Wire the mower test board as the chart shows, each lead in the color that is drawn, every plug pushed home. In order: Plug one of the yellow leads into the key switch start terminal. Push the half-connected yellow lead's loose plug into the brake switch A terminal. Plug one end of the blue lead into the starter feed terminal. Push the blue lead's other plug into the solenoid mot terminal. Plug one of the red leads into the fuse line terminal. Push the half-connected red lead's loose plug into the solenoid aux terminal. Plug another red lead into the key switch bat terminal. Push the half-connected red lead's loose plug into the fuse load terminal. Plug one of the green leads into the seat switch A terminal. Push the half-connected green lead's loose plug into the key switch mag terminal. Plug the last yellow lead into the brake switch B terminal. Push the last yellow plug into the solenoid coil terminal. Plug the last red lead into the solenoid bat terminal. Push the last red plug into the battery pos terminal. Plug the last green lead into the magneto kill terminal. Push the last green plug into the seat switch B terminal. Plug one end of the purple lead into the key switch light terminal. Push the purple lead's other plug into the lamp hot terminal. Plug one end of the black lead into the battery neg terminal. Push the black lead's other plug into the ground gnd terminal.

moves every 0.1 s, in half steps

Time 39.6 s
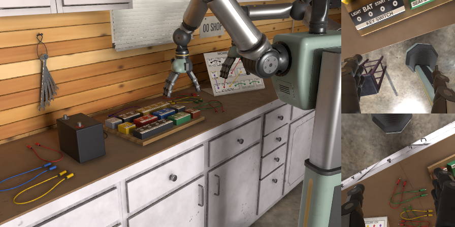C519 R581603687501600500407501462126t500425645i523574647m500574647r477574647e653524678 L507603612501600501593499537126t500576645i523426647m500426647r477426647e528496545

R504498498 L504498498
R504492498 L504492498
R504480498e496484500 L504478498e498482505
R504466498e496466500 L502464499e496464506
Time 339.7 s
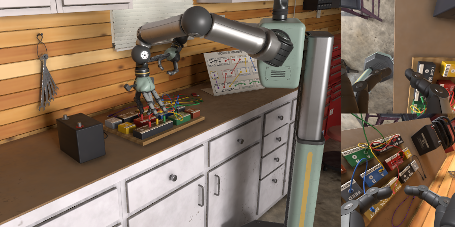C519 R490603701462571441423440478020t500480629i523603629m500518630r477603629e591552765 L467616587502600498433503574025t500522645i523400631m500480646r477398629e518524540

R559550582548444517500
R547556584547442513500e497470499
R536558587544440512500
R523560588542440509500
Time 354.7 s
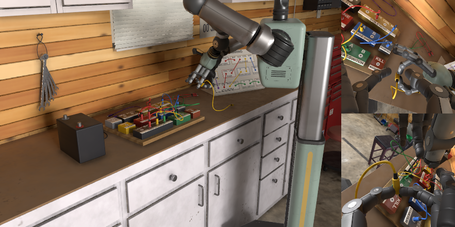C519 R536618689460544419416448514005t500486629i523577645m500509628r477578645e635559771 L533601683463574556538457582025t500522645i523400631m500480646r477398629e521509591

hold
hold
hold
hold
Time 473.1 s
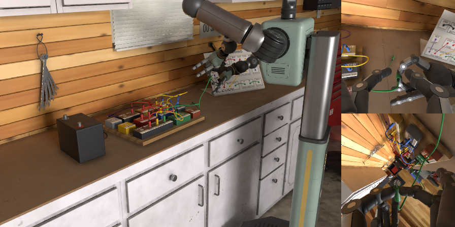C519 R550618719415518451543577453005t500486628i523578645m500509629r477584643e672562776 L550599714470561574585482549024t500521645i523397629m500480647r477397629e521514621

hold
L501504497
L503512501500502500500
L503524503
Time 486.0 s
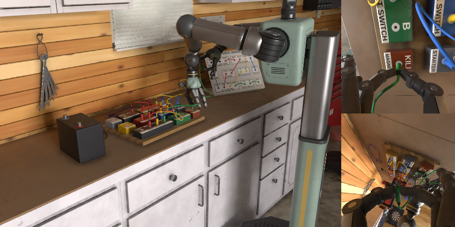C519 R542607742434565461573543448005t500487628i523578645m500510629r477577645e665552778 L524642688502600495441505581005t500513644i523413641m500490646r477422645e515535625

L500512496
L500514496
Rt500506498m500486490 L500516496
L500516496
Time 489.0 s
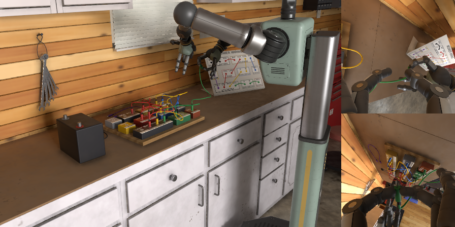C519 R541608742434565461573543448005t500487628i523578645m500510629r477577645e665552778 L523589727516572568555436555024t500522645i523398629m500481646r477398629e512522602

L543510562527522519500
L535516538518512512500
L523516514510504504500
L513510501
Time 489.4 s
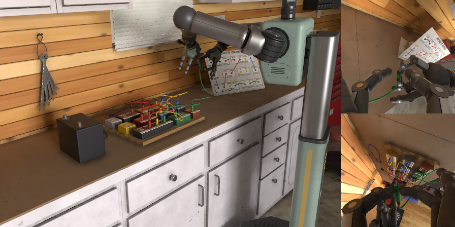C519 R542608742434565461573543448005t500487628i523578645m500510629r477577645e665552778 L531591737517563576566436539024t500522645i523398629m500481646r477398629e512526608

hold
L503500497500500500500
hold
hold
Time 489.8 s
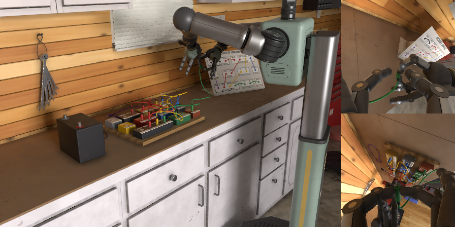C519 R541607742434565461573543448005t500487628i523578645m500510629r477577645e665552778 L531592737517563576566436538024t500522645i523398629m500481646r477398629e512527608

hold
L504502498
L509508501
L518516501502502499500
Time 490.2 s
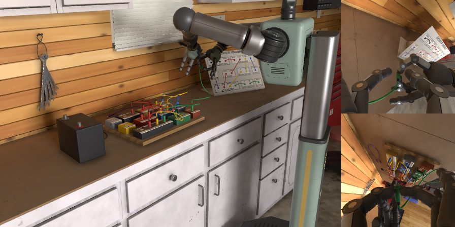C519 R541608742434565461573543448005t500487628i523578645m500510629r477577645e665552778 L532593738517563576566436538024t500522645i523398629m500481646r477398629e512527609

L525524503
L527528502
L529526501501500497500
L525520498
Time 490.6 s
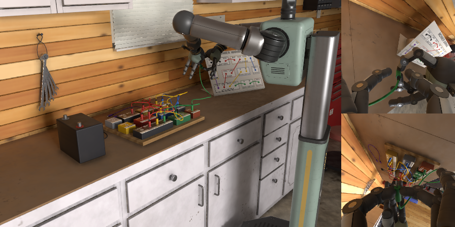C519 R541608742434565461573543448005t500487628i523578645m500510629r477577645e665552778 L538599739518562576566435537024t500522645i523398629m500481646r477398629e511531611

L519514494t500499500m500501500
L512510493t500498499m500503499
L509506494t500492498i500503503m500511497r500504503
L505502496t500498500i500500499m500501500r500500499
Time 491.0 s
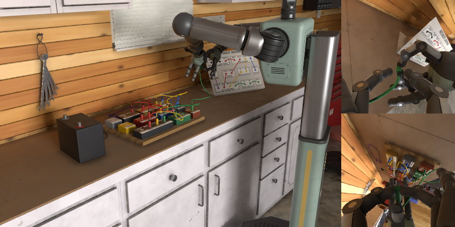C519 R541608742434565461573543448005t500487628i523578645m500510629r477577645e665552778 L541602739519562576566434537018t500520644i523398630m500484645r477398630e511533612

Lt500495499i500502501m500506498r500501501
Lt500502501i500499499m500496502r500497498
Lt500501501m500498502
Lt500498501m500501502
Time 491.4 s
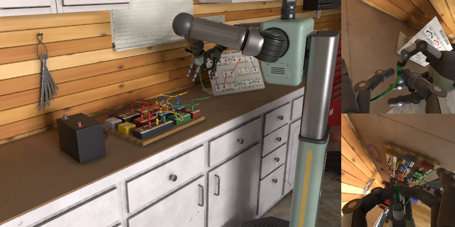C519 R541608742434565461573543448005t500487628i523578645m500510629r477577645e665552778 L541602739519562576566434537016t500518644i523401632m500485646r477397629e511533612

Lt500496501
Rm500486489 Lm500505500
Lt500495500m500505500
Lt500501500m500505500
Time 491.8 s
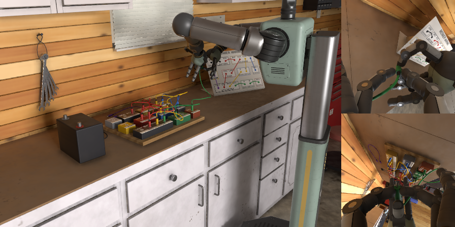C519 R541608742434565461573543448005t500487628i523578645m500510629r477577645e665552778 L541602739519562576566434537010t500515645i523399631m500488647r477397629e511533612

Lt500495498i500499499m500507497
Lt500485493i500501501m500521489r500503503
Lt500476488i500504504m500531480r500506505
Lt500475486i500507505m500533478r500508506
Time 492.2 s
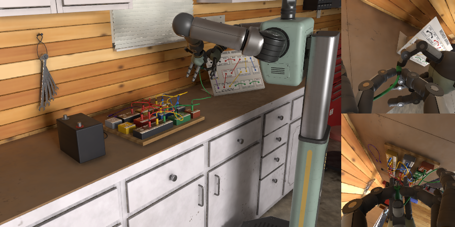C519 R541607742434565461573543448005t500487628i523578645m500510629r477577645e665552778 L541602739519562576566434537006t500514645i523401632m500490646r477400631e511533612

Lt500475487i500508506m500534478r500507505
Li500506505r500506505
Li500507504r500507504
Li500507504r500507504
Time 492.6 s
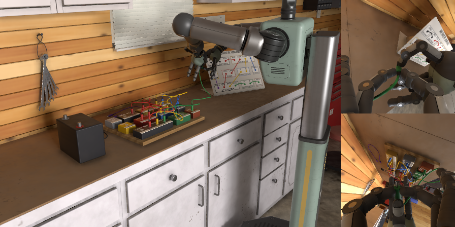C519 R541608742434565461573543448005t500487628i523578645m500510629r477577645e665552778 L541602739519562576566434537005t500513644i523408638m500490646r477406637e511533612

Li500505503r500507504
Rt500504498m500489492 Li500507504r500507504
Rt500501500m500496498 Lr500507504
Rt500499500m500501500 Lr500507504
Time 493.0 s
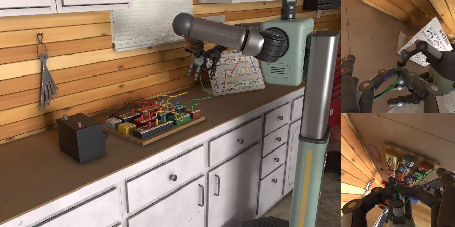C519 R541608742434565461573543448005t500487628i523578645m500510629r477577645e665552778 L541602739519562576566434537005t500513644i523417643m500490646r477417643e511533612

hold
Rt500499500m500501500 Li500502501r500504502
Rt500499500m500501500
Rt500497500m500503500
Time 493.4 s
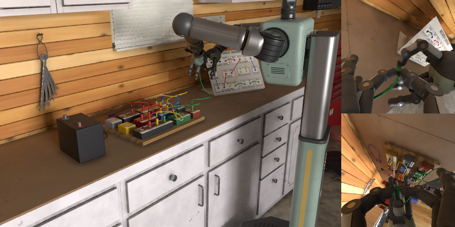C519 R541607742434565461573543448009t500485628i523578645m500512629r477577645e665552778 L541602739519562576566434537005t500513644i523420644m500490646r477422645e511533612

Rt500494500i500508496m500506500r500508496
Rt500494500i500514493r500514492
Rt500497500i500514492m500504501r500514492
R500498496i500513491r500513492
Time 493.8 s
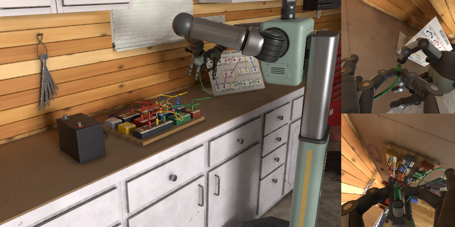C519 R541608742434565461573543448019t500480628i523591638m500517630r477590638e665552778 L541602739519562576566434537005t500513644i523420645m500490646r477422645e511533612

Ri500512491r500510494
Rr500508494
Rr500506495
Ri500503498
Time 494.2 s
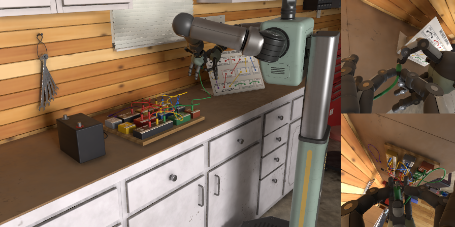C519 R541608742434565461573543448020t500480628i523601631m500518630r477598633e665552778 L541602739519562576566434537005t500513644i523420645m500490646r477422645e511533612

R504496498
R504494500i500501499 L500498496
R506492500 L495500483493496499500
R511490500 L488504466484490493500
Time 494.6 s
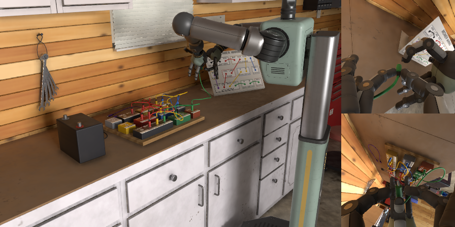C519 R542607743434565461573543448020t500480628i523602630m500518630r477598633e666552778 L540602737518563575565435539005t500513644i523420645m500490646r477422645e511532612

R514486503 L477510443473482487500
R515484505 L465518419463474483500e504468477
R517480504 L454522398453466480500e507460475
R517478504 L449526385445460481500
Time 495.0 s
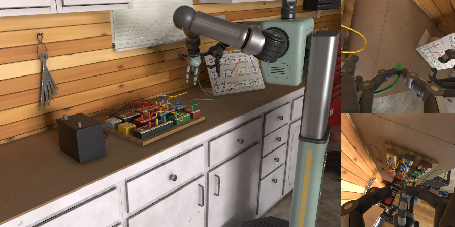C519 R546603744434565461573543448020t500480628i523602629m500518630r477598633e669551777 L531607718513582556543445571005t500513644i523420645m500490646r477422645e511525606

R518474508 L446528379444454484500
R520472511 L445528382443452489500
R522472517 L444530378443448493500
R523474519 L446532384446448496500e512480519
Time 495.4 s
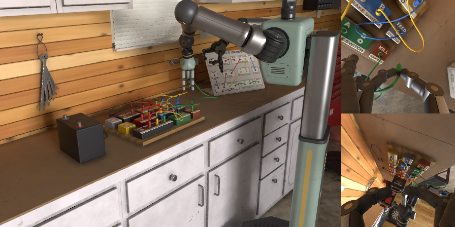C519 R550598748434565461573543448020t500480628i523602629m500518630r477598633e674550776 L518614691506597522507478597005t500513644i523420645m500490646r477422645e513520603

R520476522 L453536396452454500500
R518480523 L460542413460462503500
R513484516 L471554434469472504500
R508490510 L483562457480482504500
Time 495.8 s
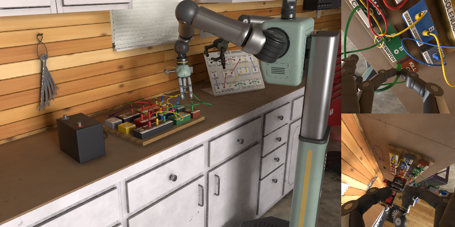C519 R553594752434565461573543448020t500480628i523602629m500518630r477598633e677550775 L511623676502600499483502599005t500513644i523420645m500490646r477422645e514520608

R504494505 L491562478
L499556492496498502500
L502542495
L501524497
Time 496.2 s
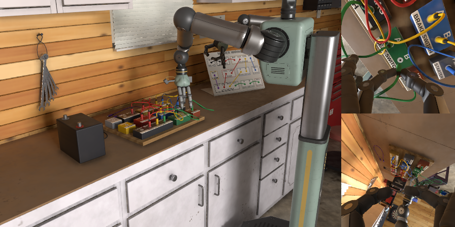C519 R553594753434565461573543448020t500480628i523602629m500518630r477598633e678550775 L510635673501600493479507598005t500513644i523420645m500490646r477422645e512527611

L501510497
hold
L501500497
hold
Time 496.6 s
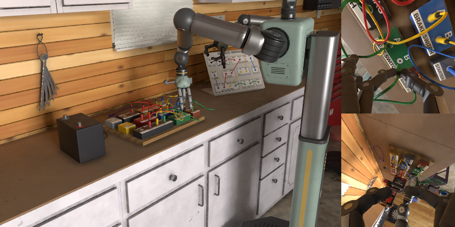C519 R554594753434565461573543448020t500480628i523602629m500518630r477598633e678550775 L510637673501600494479506598005t500513644i523420645m500490646r477422645e512528612

hold
hold
hold
hold
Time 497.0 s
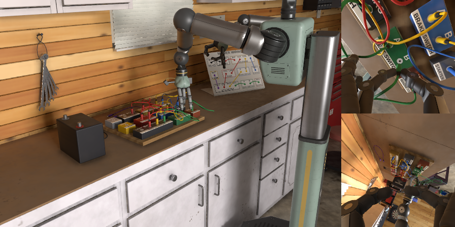C519 R553594753434565461573543448020t500480628i523602629m500518630r477598633e678550775 L510637673501600494479506598005t500513644i523420645m500490646r477422645e512528612

hold
L501500497
L501504497503500501500
L501508497
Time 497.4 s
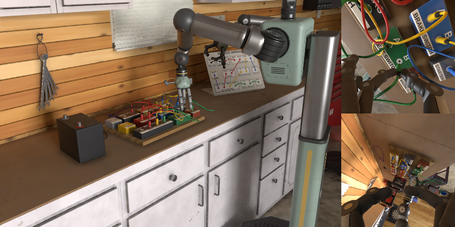C519 R554594753434565461573543448020t500480628i523602629m500518630r477598633e678550775 L510638673501600495479505598005t500513644i523420645m500490646r477422645e512528611

L501510497
L501510497501500502500
L501510497
L501510497
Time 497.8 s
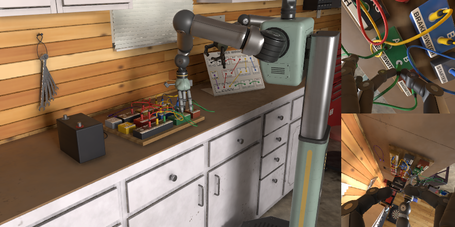C519 R553594753434565461573543448020t500480628i523602629m500518630r477598633e678550775 L510640673500600495479505598005t500513644i523420645m500490646r477422645e511530612

L501510497
L501510497
L501512497
L501514497
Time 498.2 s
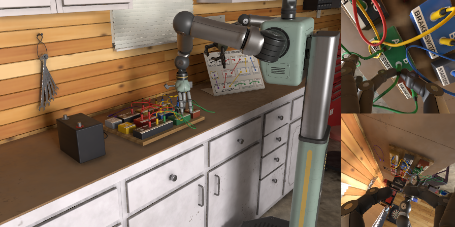C519 R554594753434565461573543448020t500480628i523602629m500518630r477598633e678550775 L510642673500600495479505598005t500513644i523420645m500490646r477422645e511531612

L501514497
L502514495
L502516495e501506508
L500518496
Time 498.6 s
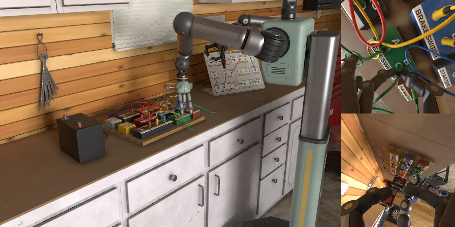C519 R554594753434565461573543448020t500480628i523602629m500518630r477598633e678550775 L510644673500600495479505598005t500513644i523420645m500490646r477422645e511532613

L501514497
hold
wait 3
L503506497t500478489m500533480r500499499
L503502497t500487494i500493496m500522488r500491495
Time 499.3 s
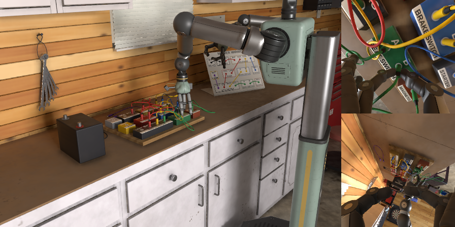C519 R554594753434565461573543448020t500480628i523602629m500518630r477598633e678550775 L510644673500600495479505598005t500512644i523420645m500490646r477423645e511532613

L503498497t500501499i500486492m500502497r500483490
L502496495t500509501i500481487m500491501r500482489
L500494496t500510501i500484488m500490501r500487491
L496490495t500509501m500490501r500490492
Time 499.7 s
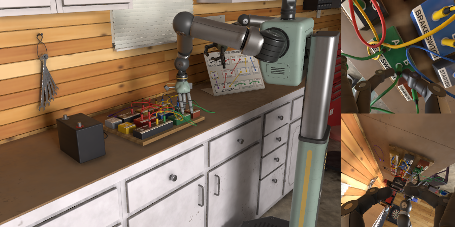C519 R553594753434565461573543448020t500480628i523602629m500518630r477598633e678550775 L510643673500600495479505598017t500518644i523403634m500484646r477405635e511531613

L490484496i500494495m500495501r500493494
L483478494m500499500
L475466491
L469452489t500499500
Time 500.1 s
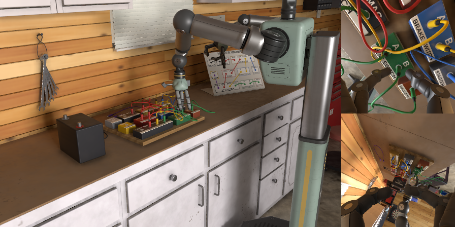C519 R554594753434565461573543448020t500480628i523602629m500518630r477598633e678550775 L507640673500600495480505598027t500523645i523397629m500479647r477399630e512529611

L470438491
L471424492t500498500
L479424491
L484430493
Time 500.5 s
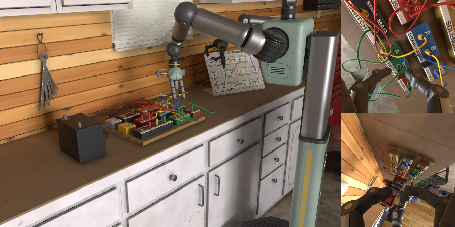C519 R553594753434565461573543448020t500480628i523602629m500518630r477598633e678550775 L500623671500600495480505598025t500522645i523397629m500479647r477398629e513521607

L491448495
L496464495
L498482496
hold
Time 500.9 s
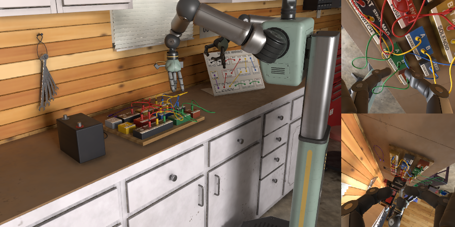C519 R554594753434565461573543448020t500480628i523602629m500518630r477598633e678550775 L498615671500600495479505598025t500522645i523397629m500479647r477398629e515516605

hold
hold
hold
L503500497
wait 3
B501503501
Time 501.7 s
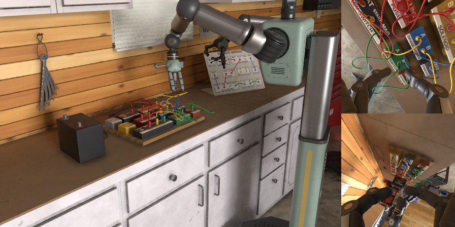C519 R554594753434565461573543448020t500480628i523602629m500518630r477598633e678550775 L498615671500600495479505598025t500522645i523397629m500479647r477398629e515517605

B504512505
B509526510
B513538514
B516548518
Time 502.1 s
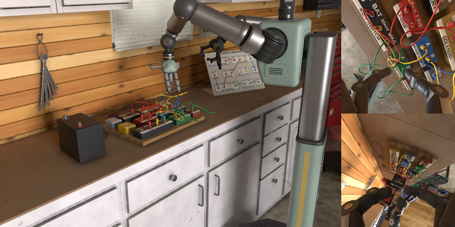C519 R543594745435564459575543449020t500480628i523602629m500518630r477598633e665550769 L490615661499600494477505597025t500522645i523397629m500479647r477398629e508517595

B517554520
B519558521
B518555520
B517551520
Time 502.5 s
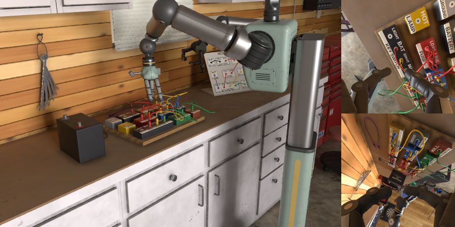C519 R516594720438565456578543455020t500480628i523602629m500518630r477598633e638550753 L468616632500600495471505595025t500522645i523397629m500479647r477398629e491517569

B513541516
B511533513
B506520508
B503508504
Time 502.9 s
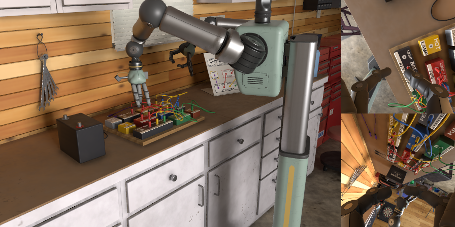C519 R501594704440565453580543458020t500480628i523602629m500518630r477598633e623550743 L457616615501600495467505594025t500522645i523397629m500479647r477398629e483516554

B504508503
B510519507
B516532512
B520543516
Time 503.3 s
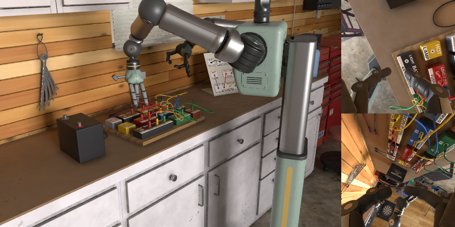C519 R495594700440564451580544459020t500480628i523602629m500518630r477598633e612550737 L453614610500600494465506594025t500522645i523397629m500479647r477398629e477517546

R484496476502500499500 B524551519
B526554520
B526554520
B523550518
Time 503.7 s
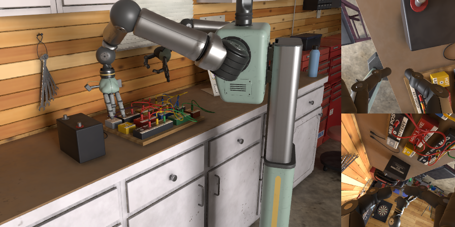C519 R467594672444565449583544464020t500480628i523602629m500518630r477598633e585550720 L430616580501600495459505591025t500522645i523397629m500479647r477398629e461517520

B520543516
B516534513
B511523509
B506511505
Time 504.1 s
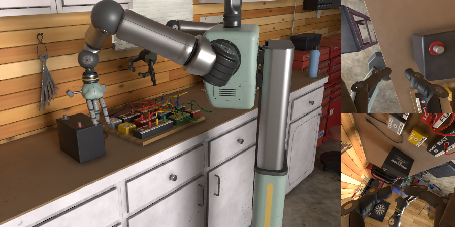C519 R452594655446565446584544467020t500480628i523602629m500518630r477598633e568550708 L419616562501600495456505590025t500522645i523397629m500479647r477398629e452516503

hold
R508500510
hold
hold
